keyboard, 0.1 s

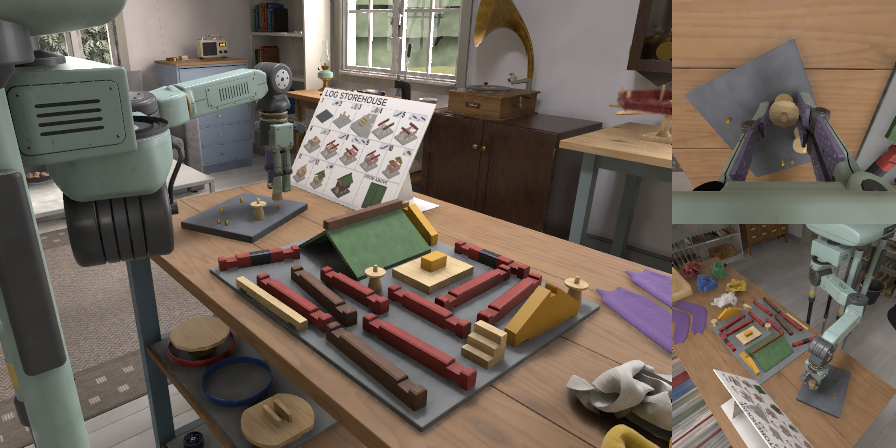R -144 370 1210, 0 100 0, 63 0 -77, 33. Base. Camera 1253, 0 37 93, 100 0 0

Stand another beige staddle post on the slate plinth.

> x9
